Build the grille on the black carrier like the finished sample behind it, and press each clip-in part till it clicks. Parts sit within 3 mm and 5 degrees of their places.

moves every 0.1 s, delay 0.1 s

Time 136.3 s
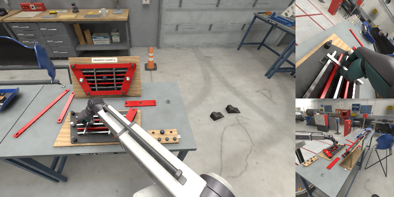C548 R403688363499600505400499500000t516539622i517560622m507532570r492529564l483531556e450636348 E497547

R502503500503497500500
R502504500502498500500
R501504501
R501505501
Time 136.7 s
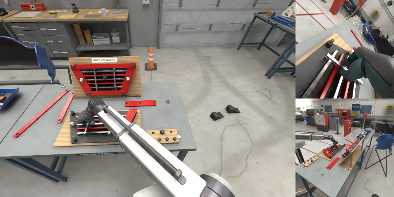C548 R403690363499600508400499497000t516539622i517560622m507532570r492529564l483531556e450637347 E497547

R501506501
R501504501
hold
hold
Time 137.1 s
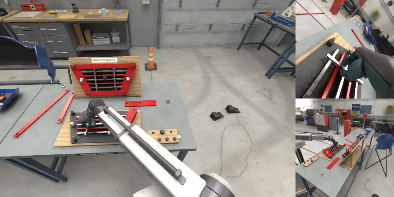C548 R403692363499600508400499497000t516539622i517560622m507532570r492529564l483531556e450638347 E497547

Rt501506498i501495499r500500499
Rt501500500i500499500r500500501l500500501
R501499501t500499500i500501500r499500500l499500500
Rt500499500r500500499l501500500
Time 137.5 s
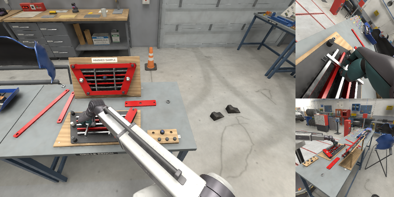C548 R403692363499600508400499497000t516538622i517560622m507532570r492529565l483531557e450638347 E497547

Rt500499500i500501500r500500499l501500500
Ri500501500
Rt500495500i499505501m500500501r500500501l500500501
Rt500492500i499506501m500500503r500500505l500500505
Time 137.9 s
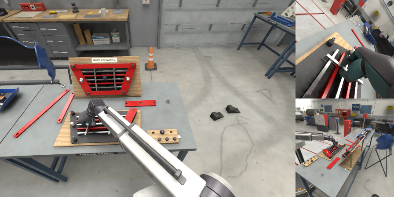C548 R403691363499600508400499497000t516537622i516562622m507532570r492529565l483531556e450638347 E497547

Rt499493500m500502510r499501509l500499507
R501495501i499501500m500501507l499501507
R501487501m500503510r499502506l500501505
R498485501499500500500m500502507r500502505l500502507
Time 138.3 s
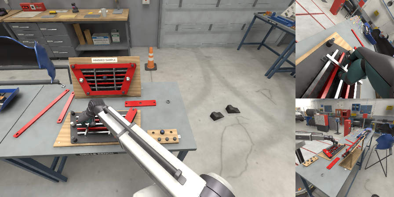C548 R403690363499600508400499497006t515529622i515567623m507533578r492530573l482531564e450638347 E497547

R492489501496500500500m500502507l500501506
R489496501494500499500
R490501501494500499500m500501502
R493504500496500499500
